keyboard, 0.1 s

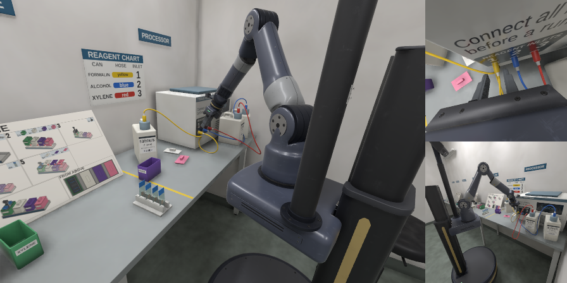R -27 288 1029, -42 87 25, 49 -1 87, 32. Base. Camera 447, 2 35 94, 100 -5 0

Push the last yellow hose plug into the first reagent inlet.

> d8 r18 s4
